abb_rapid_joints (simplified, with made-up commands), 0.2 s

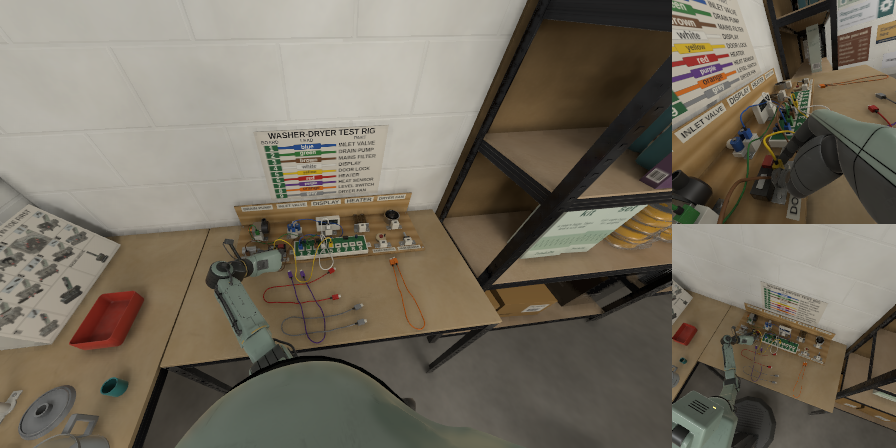R joints -24 23 75 -57 -87 142, 726 54 875, 74 -17 -65, -23 -97 -1, 1, tips 21 42 148, 21 71 149, 9 54 76, -13 52 68. Torso joints 645. Base. Head -17 46. Camera 106 -24 1627, 67 -20 -72, -29 -96 0
MoveAbsJ [-23.6,23.0,74.9,-57.4,-86.9,141.7], v10, fine, tool0;
g_MoveTo 1.1;
Set_thumb [20.9,42.2,148.0];
Set_index [21.4,70.9,149.5];
Set_middle [8.5,54.0,76.0];
Set_ring [-13.3,52.0,67.7];
Set_torso [645.2];
Set_base [0.0,0.0,0.0];
Set_head [-17.0,45.8];

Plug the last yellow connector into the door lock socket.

MoveAbsJ [-23.6,23.0,75.6,-57.1,-87.3,141.0], v20, fine, tool0;
g_MoveTo 0.0;
Set_thumb [22.5,64.9,139.8];
Set_index [25.4,47.7,140.3];
Set_middle [8.5,54.1,76.1];
